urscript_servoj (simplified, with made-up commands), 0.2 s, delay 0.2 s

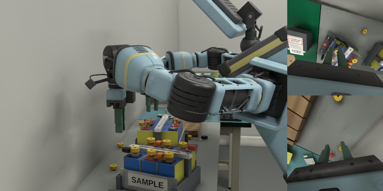R joints 129 42 -101 74 -85 83 -117, 628 -320 93, 4 -1 -100, 53 85 1, 36. L joints 138 73 -89 109 99 -103 48, 456 404 203, 0 0 -100, 18 -98 0, 16. Torso joints 330. Base. Camera -34 1432 511, 37 -91 -18, -93 -37 -2
right: servoj([2.2458, 0.7304, -1.7681, 1.2899, -1.4824, 1.4517, -2.0388])
right: rq_move(173)
left: servoj([2.4033, 1.2699, -1.5591, 1.8989, 1.7349, -1.7953, 0.8328])
left: rq_move(218)
set_torso([0.330])
set_base([0.000, 0.000, 0.0000])

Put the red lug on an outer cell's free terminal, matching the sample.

right: servoj([2.1419, 0.6345, -1.7420, 0.8653, -1.4778, 1.4003, -2.5625])
set_base([0.000, 0.000, -0.0001])
